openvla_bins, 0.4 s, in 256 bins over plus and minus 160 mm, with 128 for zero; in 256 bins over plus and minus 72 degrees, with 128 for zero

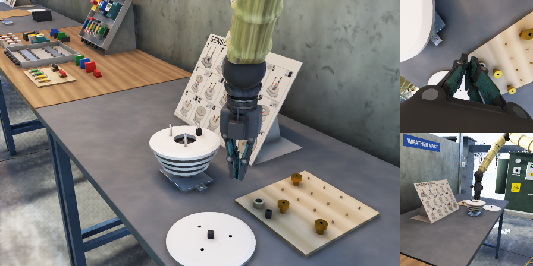R 87 77 909, 0 90 44, 95 13 -27, 7. Camera 555, 0 -90 -43

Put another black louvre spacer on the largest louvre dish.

81 65 140 127 129 126 0
